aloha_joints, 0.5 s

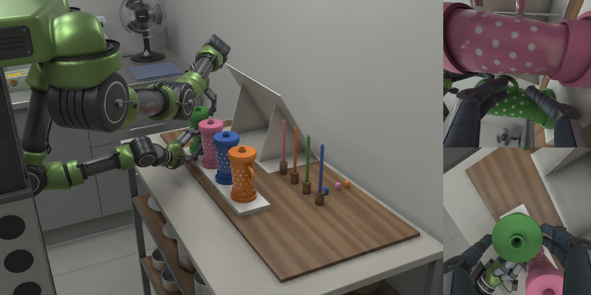R joints -47 65 40 43 -106 79, 510 350 1081, 7 15 -99, 91 -41 0, 77, tips 0 -48 146, 12 46 147, -12 46 147. L joints -2 -30 127 -27 -44 32, 491 292 997, 93 33 14, 13 4 -99, 29, tips 0 24 146, 12 -23 147, -12 -23 147. Torso joints 635. Base. Camera -38 -1155 1698, 35 83 -43, 91 -40 -4
[-0.037, -0.517, 2.210, -0.464, -0.770, 0.554, 0.23, 0.000, 0.024, 0.146, 0.012, -0.023, 0.147, -0.012, -0.023, 0.147, -0.813, 1.127, 0.704, 0.746, -1.856, 1.381, 0.61, 0.000, -0.048, 0.146, 0.012, 0.046, 0.147, -0.012, 0.046, 0.147, 0.635, 0.000, 0.000, 0.000]

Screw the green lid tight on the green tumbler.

[-0.036, -0.516, 2.209, -0.462, -0.769, 0.552, 0.23, 0.000, 0.024, 0.146, 0.012, -0.023, 0.147, -0.012, -0.023, 0.147, -0.904, 0.886, 1.183, 0.324, -1.420, 2.445, 0.46, 0.000, -0.032, 0.145, 0.012, 0.033, 0.146, -0.012, 0.034, 0.146, 0.635, 0.000, 0.000, 0.000]
